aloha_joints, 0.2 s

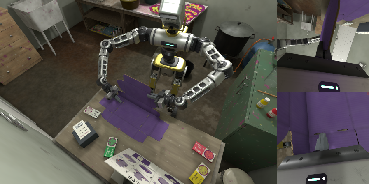R joints 77 55 -100 76 -49 53 -82, 507 -239 36, 11 64 -76, 99 -15 1, 0. L joints 104 29 -124 77 11 56 74, 495 1 225, -17 -93 -34, 98 -18 2, 2. Torso joints 434. Base. Camera 994 172 969, -54 -27 -80, -39 92 -5
[1.815, 0.502, -2.173, 1.340, 0.190, 0.970, 1.286, 0.02, 1.345, 0.961, -1.748, 1.328, -0.853, 0.929, -1.429, 0.00, 0.434, 0.000, 0.000, 0.000]

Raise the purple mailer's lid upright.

[1.827, 0.532, -2.175, 1.410, 0.187, 0.923, 1.279, 0.00, 1.338, 0.954, -1.754, 1.321, -0.855, 0.930, -1.429, 0.00, 0.434, 0.000, 0.000, 0.000]
